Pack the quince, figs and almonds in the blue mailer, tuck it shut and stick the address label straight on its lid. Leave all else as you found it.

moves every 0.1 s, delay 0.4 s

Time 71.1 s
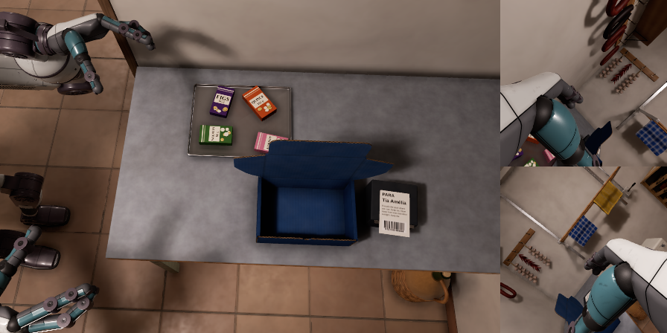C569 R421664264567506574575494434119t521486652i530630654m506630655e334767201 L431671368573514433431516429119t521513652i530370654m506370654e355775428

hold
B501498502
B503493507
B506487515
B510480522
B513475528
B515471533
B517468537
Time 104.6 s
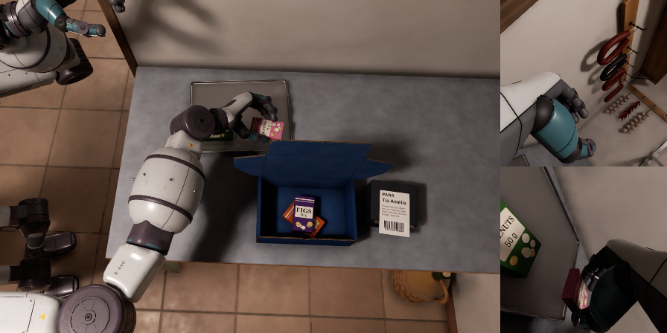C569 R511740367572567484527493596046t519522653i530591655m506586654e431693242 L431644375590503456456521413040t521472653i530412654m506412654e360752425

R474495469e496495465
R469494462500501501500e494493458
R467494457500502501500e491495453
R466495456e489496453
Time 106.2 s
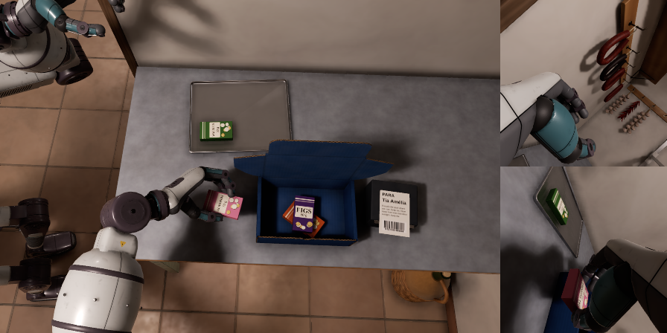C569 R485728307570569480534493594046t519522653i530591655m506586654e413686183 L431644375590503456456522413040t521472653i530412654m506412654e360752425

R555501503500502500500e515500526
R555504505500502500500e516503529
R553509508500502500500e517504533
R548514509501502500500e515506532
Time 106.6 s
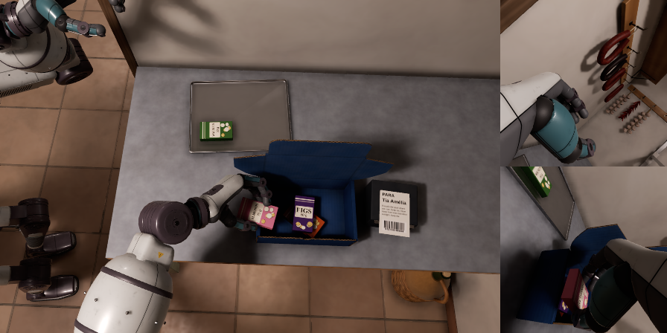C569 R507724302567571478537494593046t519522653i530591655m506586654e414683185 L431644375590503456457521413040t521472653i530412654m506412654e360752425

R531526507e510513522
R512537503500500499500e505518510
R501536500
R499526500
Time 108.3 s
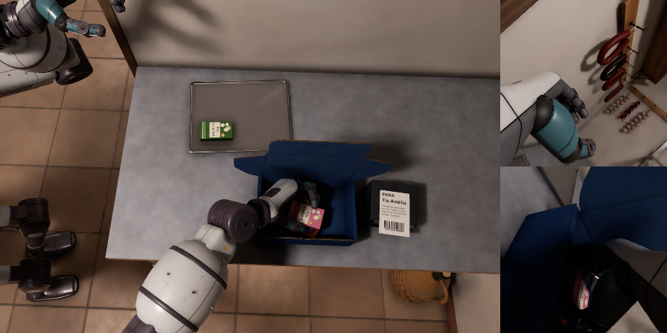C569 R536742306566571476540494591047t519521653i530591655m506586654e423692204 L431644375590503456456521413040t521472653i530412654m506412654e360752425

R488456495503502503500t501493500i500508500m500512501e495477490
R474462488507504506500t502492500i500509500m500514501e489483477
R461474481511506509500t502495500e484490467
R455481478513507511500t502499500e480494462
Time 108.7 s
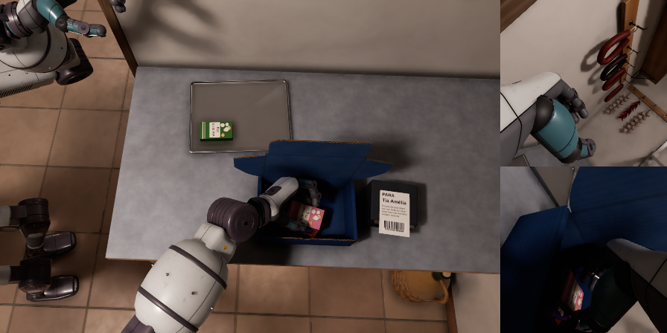C569 R536737306566571476540494591050t519520653i530593655m506587654e423689204 L431644375590503456456521413040t521472653i530412654m506412654e360752425

R454480478513507511500e478495462
R453482478512507512500e476497462
R453482478512507512500e476498465
R455482479512507512500e475499466
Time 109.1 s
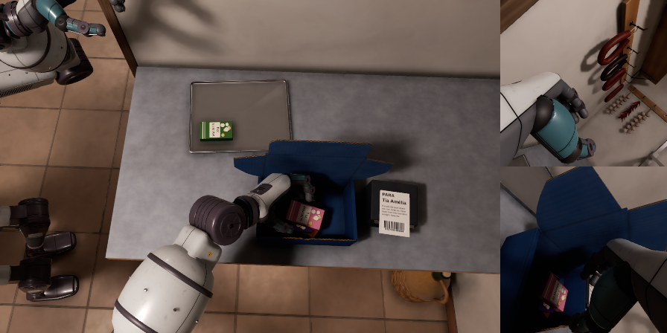C569 R525722301559578480546489588069t520513653i530602655m506601655e419682194 L431644375590503456456521413040t521472653i530412654m506412654e360752425

R458483480512506511500e475497469
R466488484510505509500
R476491489507504506500
R488497495503502504500
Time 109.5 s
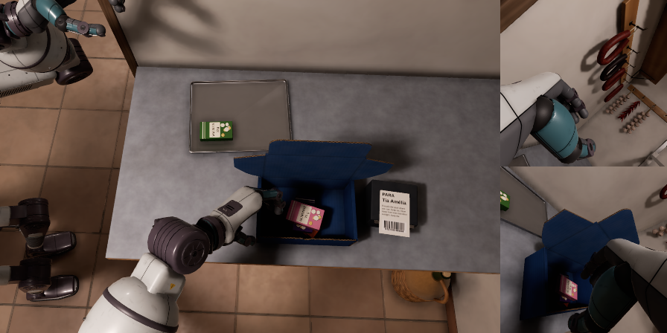C569 R505714292544589490557481580069t521513653i530603655m506602655e409681178 L431644375590503456456521413040t521472653i530412654m506412654e360752425

R497500498
hold
hold
hold
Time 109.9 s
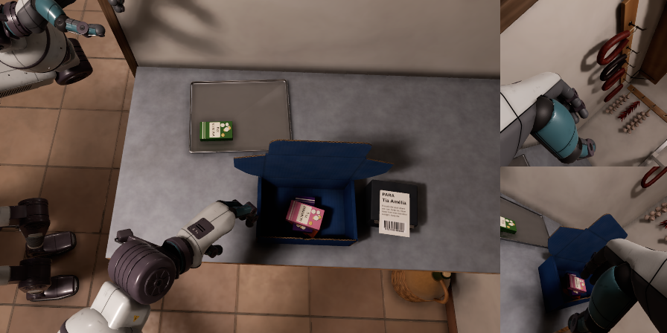C569 R489708285533594501565477573069t521513653i530603655m506602655e400680167 L431644375590503456456522413040t521472653i530412654m506412654e360752425

Re502510501
Re503519501
Re504523502
Re504523503
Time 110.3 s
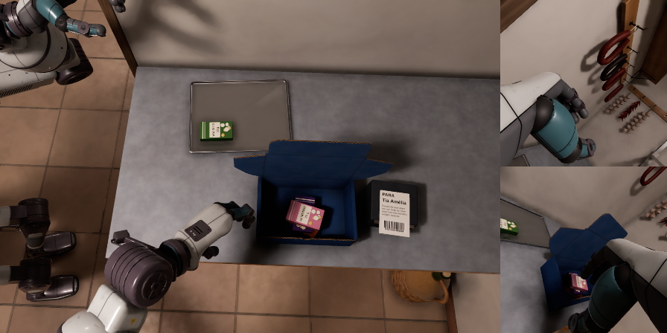C569 R488708285531595501566478572069t521513653i530603655m506602655e399680166 L431644375590503456456521413040t521472653i530412654m506412654e360752425

Re505524505
Re505524506
Re505525507
Re505524508
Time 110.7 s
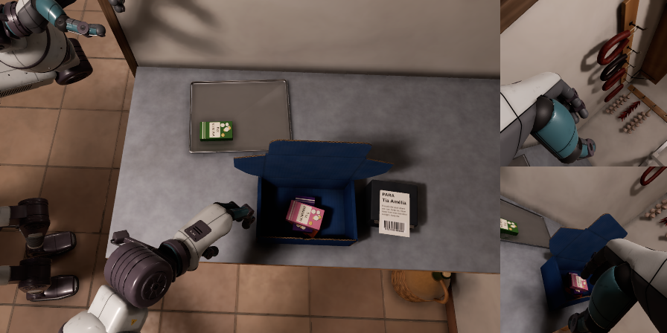C569 R488708285531595501566478572069t521513653i530603655m506602655e400687167 L431644375590503456456521413040t521472653i530412654m506412654e360752425

Re505526509
Re505527510
Re505525511
Re505525512
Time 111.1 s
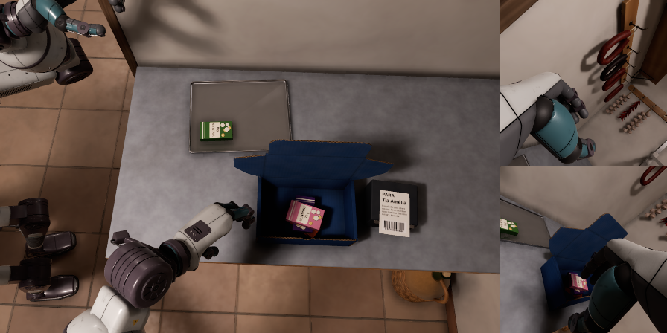C569 R488708285531595501566478572069t521513653i530603655m506602655e402697169 L431644375590503456456521413040t521472653i530412654m506412654e360752425

R500500500e505526514
Re505528515
Re505528517
Re505528519
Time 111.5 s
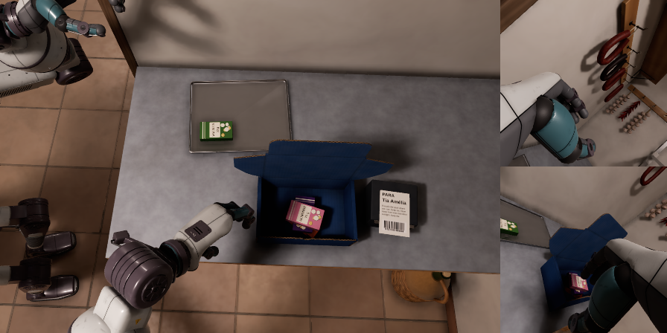C569 R488708285531595501565478572069t521513653i530603655m506602655e404708173 L431644375590503456456521413040t521472653i530412654m506412654e360752425

Re505527521
Re505528523
R500500500e504525522
R500501500e502515514
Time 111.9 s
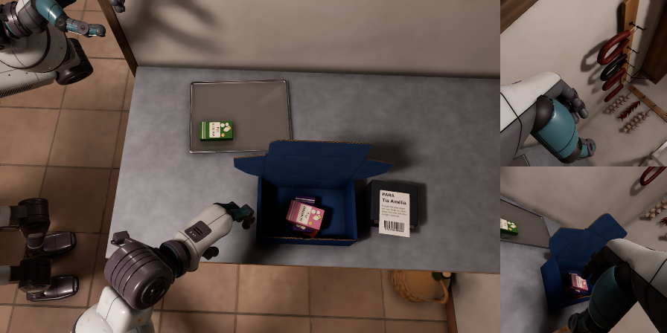C569 R488708285531595502565477572069t521513653i530603655m506602655e406720180 L431644375590503456456521413040t521472653i530412654m506412654e360752425

hold
hold
hold
hold
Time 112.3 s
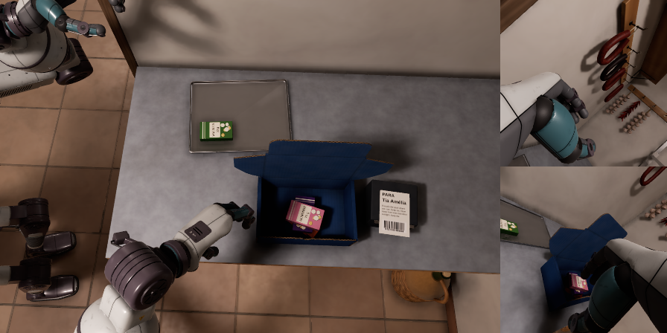C569 R488708285531595502565477572069t521513653i530603655m506602655e408732189 L431644375590503456456521413040t521472653i530412654m506412654e360752425

B500499501
B500497502
B500496502
B500495503
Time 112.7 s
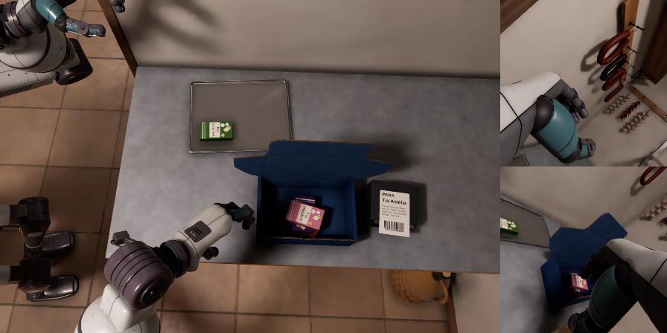C569 R488708285531595501565478572069t521513653i530603655m506602655e408733190 L431644375590503456456521413040t521472653i530412654m506412654e360752425

B499494503
B499493504
B499491505
B500490506
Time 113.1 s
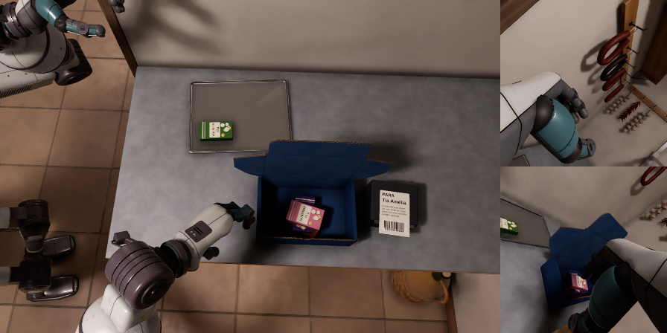C569 R488708285531595501565478573069t521513653i530603655m506602655e409733190 L431644375590503456457521412040t521472653i530412654m506412654e359752425

B500489506
B500488507
B499487508
B499486508
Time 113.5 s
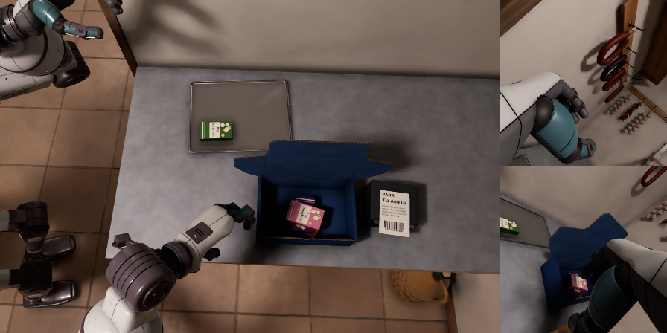C569 R489708285531595502564478573069t521513653i530603655m506602655e410733188 L430644374591503458458521412040t521472653i530412654m506412654e358752423

B499485508
B499484509
B499483510
B499482511
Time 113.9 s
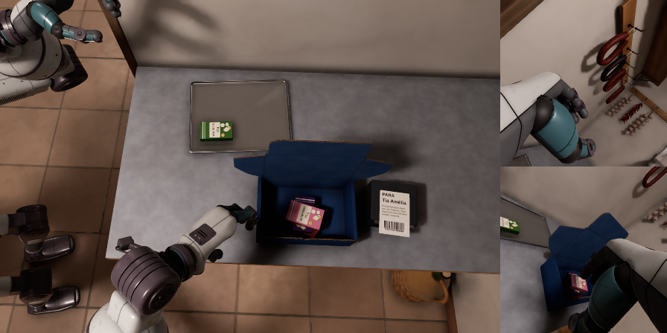C569 R490708284531595502562478575069t521513653i530603655m506602655e413733186 L429644372591503460460521411040t521472653i530412654m506412654e356752419

B499481512
B499480512
B499478512
B499477513
